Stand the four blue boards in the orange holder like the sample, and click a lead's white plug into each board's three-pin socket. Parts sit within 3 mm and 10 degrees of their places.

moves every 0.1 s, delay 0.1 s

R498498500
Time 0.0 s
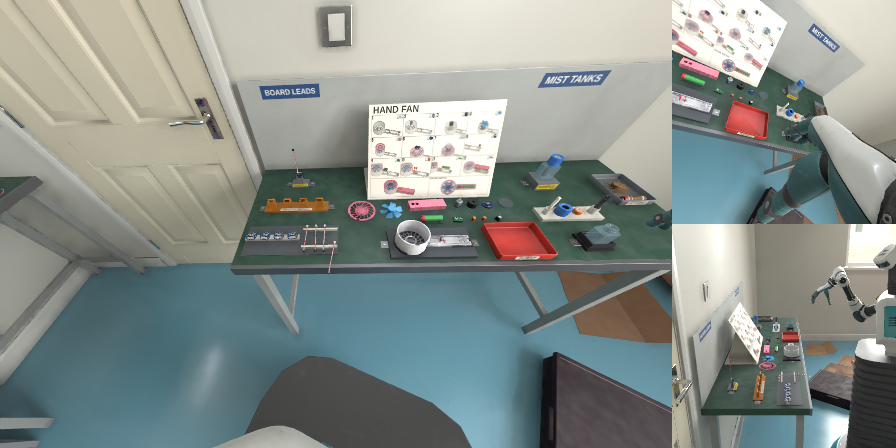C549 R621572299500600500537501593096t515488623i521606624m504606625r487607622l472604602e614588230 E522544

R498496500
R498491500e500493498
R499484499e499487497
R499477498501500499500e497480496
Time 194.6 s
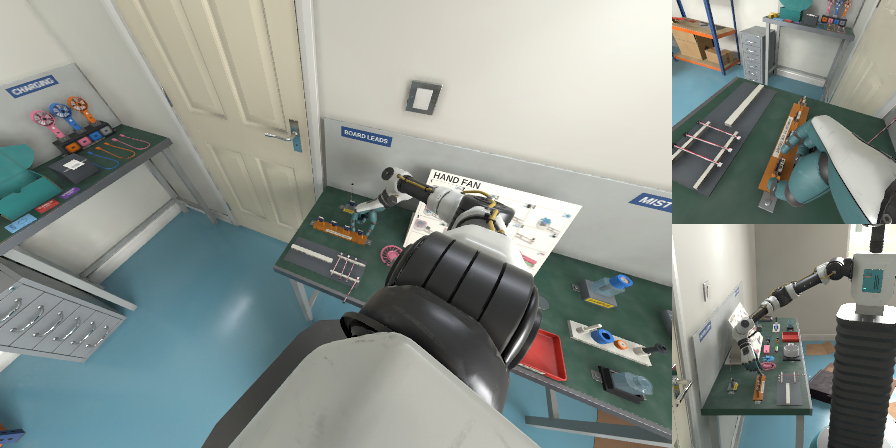C552 R522670372483588455408502539023t515521624i515573626m506543574r490540566l478539559e572590319 E452552

R492487494508495492500
R491492494509494493500
R494496496505496496500
hold
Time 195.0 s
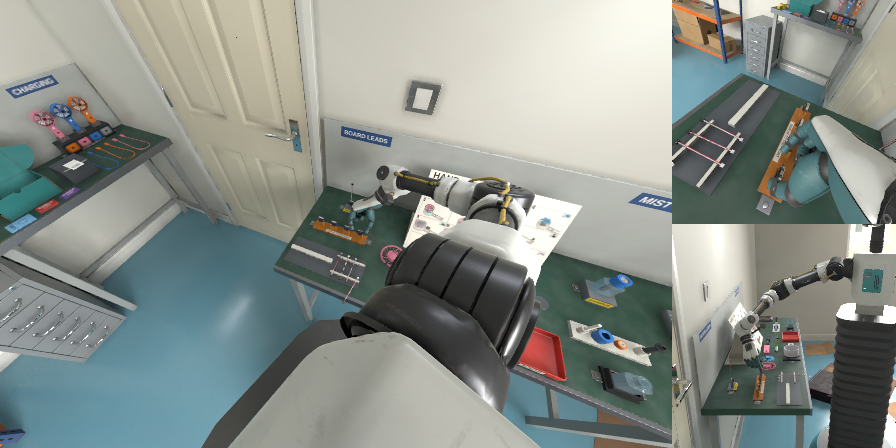C552 R520665371492592463406506534023t515521624i515573626m506543574r490540566l478539559e577581320 E452552

hold
hold
R495497496506497495500t500506500i500492500
R490495493511493491500t500512500i501486500
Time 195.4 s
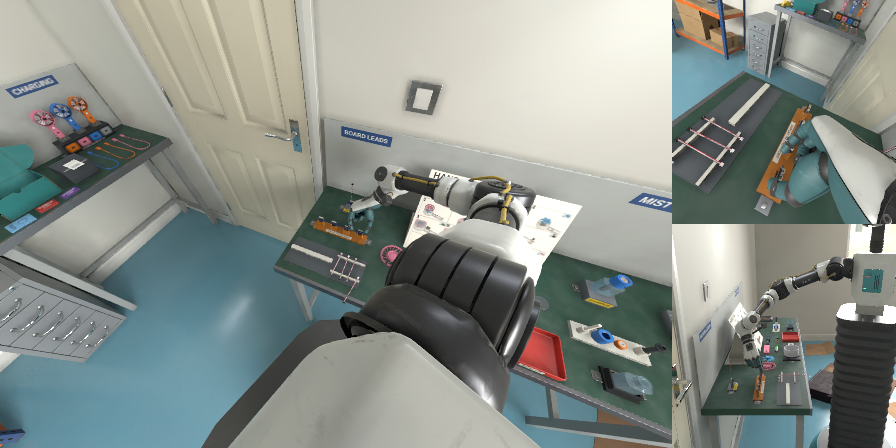C552 R520666371494593464406507532023t515521624i515573626m506543574r490540566l478539559e578580320 E452552

R487494490514492489500t500512500i501490500
R487495490515493489500t500504500i501493499
R489496490516495490500t500503500i500497499
R489497489518496492500t500502499i500495499
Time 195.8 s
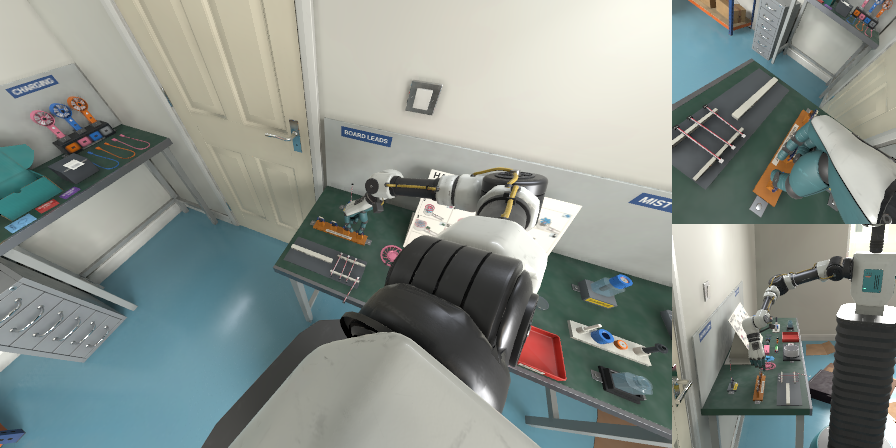C552 R516665369510598480404515525006t515532625i516561626m506543574r490540566l478539559e580575321 E452552

R489498487518497494500i500496499m500500498r500500498l501500498
R489498486517498496500i500499500m500500501r500500501l501500500
R491499486517500498500t500500501i500502501r500500501
R493500486517503500500t500501500i500499500m500500501r500500501
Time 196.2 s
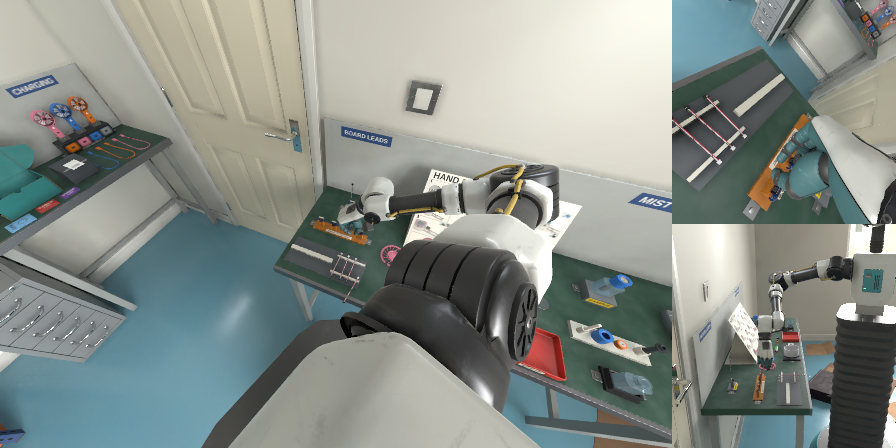C552 R513664365520598504405518525001t515534624i516557625m507543573r490540565l479539558e583572319 E452552

R494501485517505501500t500502499m500500498r500500498l500500499
R494501486518507502500t500501500i500501500m500501500r500501500l500500501
R495502486518509503500m500500501r500500501l500500501
R496503485517511504500r500500501
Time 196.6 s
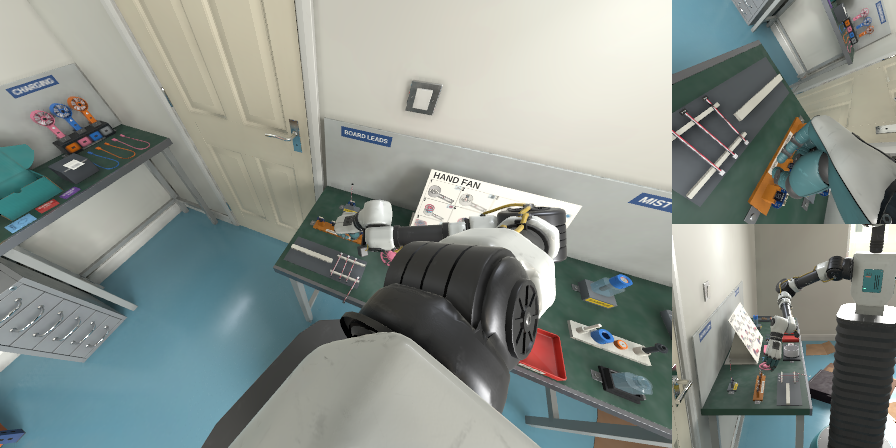C552 R510665361520595526407510535000t515535623i516557625m507543573r490540565l479539559e587586303 E452552

R498505485516511504500
R498506484516511504500
R499507483517510502500
R500509481518508499500
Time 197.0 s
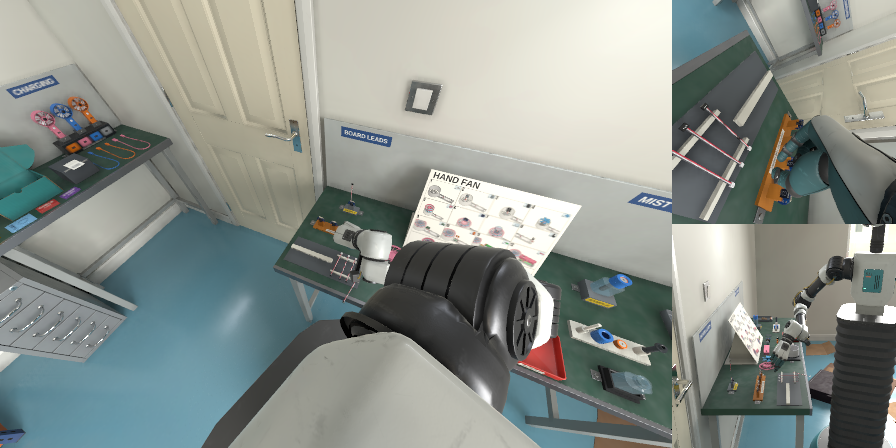C552 R510666356520588543413495550002t515535624i516559625m507543575r490540566l479539560e583606278 E452552

R501510481518505496500
R503510481517501494500
R504511481516497491500
R505511482515493489500
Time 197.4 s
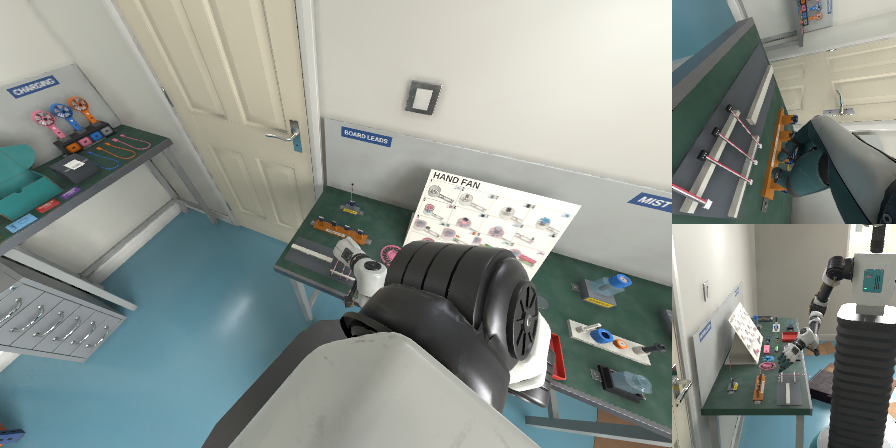C552 R512669352527574562416486553002t515535624i516559625m507543575r490540566l479539560e578613261 E452552

R504511484513491489500
R504511486511491490500
R503510490508494493500
R501508495504497496500
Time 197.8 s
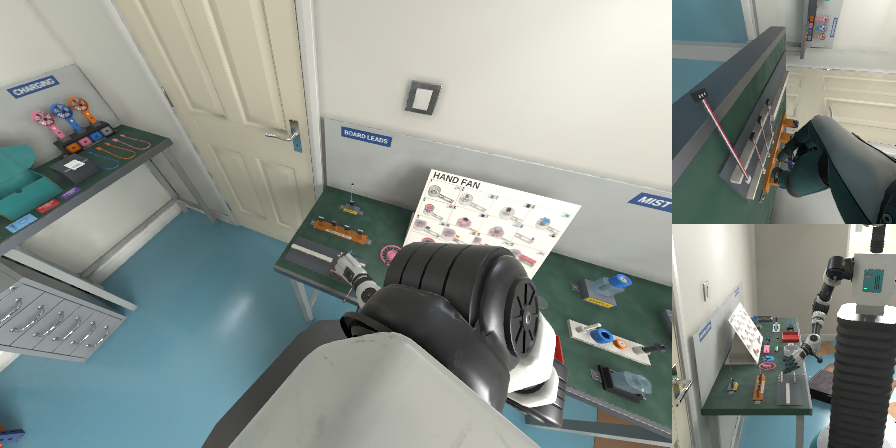C552 R514674345529555578409490541002t515535624i516559625m507543575r490540566l479539560e579612257 E452552

R500505499
hold
hold
hold
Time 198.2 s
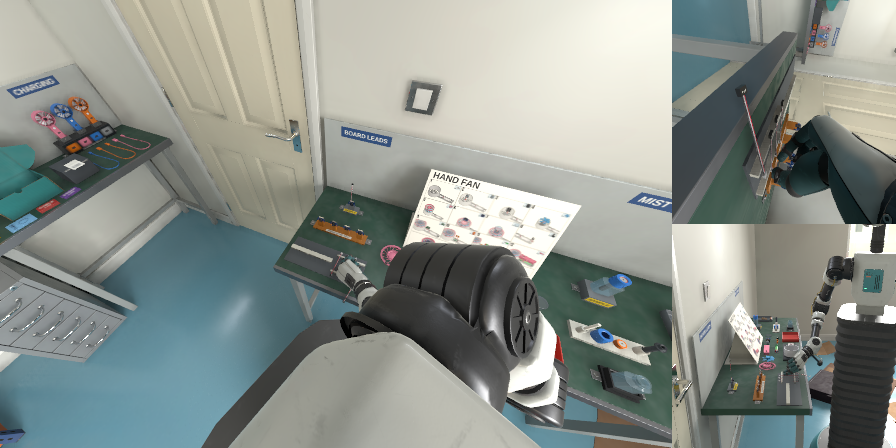C552 R515676344529553580408491539002t515535624i516559625m507543575r490540566l479539560e579612257 E452552

hold
hold
hold
R498499501
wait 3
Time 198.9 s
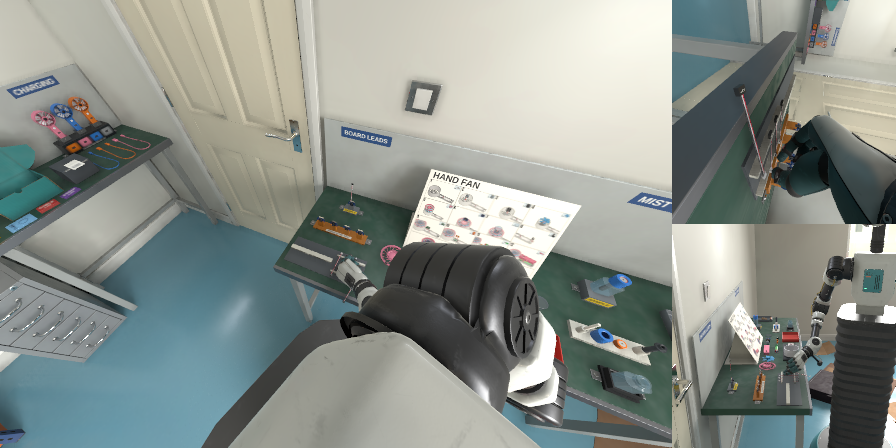C552 R515676344529553580408491539002t515535624i516559625m507543575r490540566l479539560e579612257 E452552

R499500500501499500500
R499501500501498500500
R499503500500497500500
R500505499499497500500
R500505499500497499500
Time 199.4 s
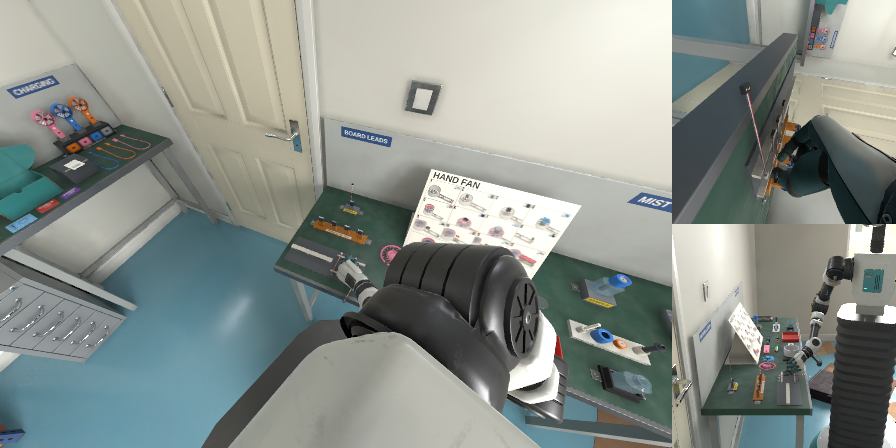C552 R515677345527553581408490537002t515535624i516559625m507543575r490540566l479539560e579611259 E452552

R499503500
R498501500
R498501500
R499500500
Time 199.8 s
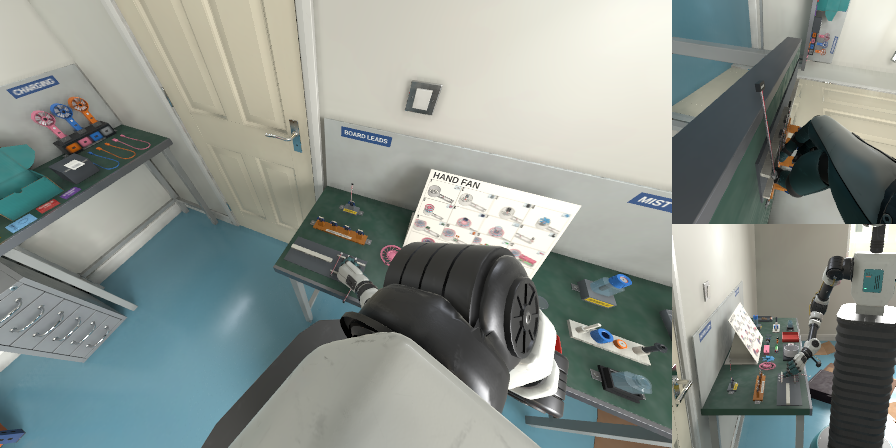C552 R514679342526552581407491536002t515535624i516559625m507543575r490540566l479539560e577612256 E452552

hold
hold
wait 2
Rt500505500i500495500
hold
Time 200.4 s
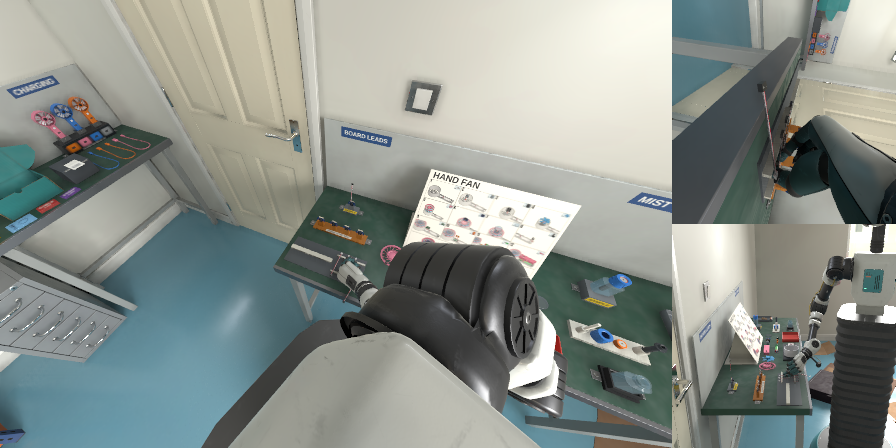C552 R515679344525552581407491534001t515535624i516559625m507543575r490540566l479539560e580611260 E452552

Rt500505500i501495500
Rt500504500i501495500
Rt500502499i501497499m500500499l500500499
Rt500501499m500500498r500500498
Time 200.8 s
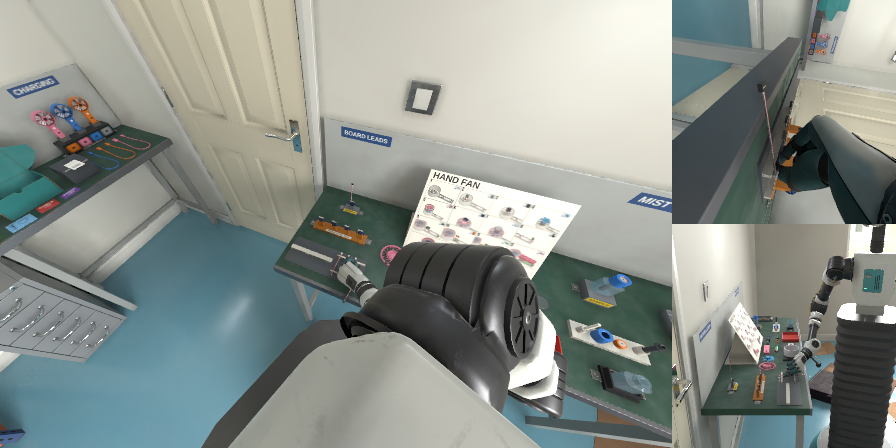C552 R515679344525552581407491534000t515539625i517554626m507543575r490540566l479539560e580611260 E452552

Ri500498499l500500498
Rm500500498r500500498
hold
hold
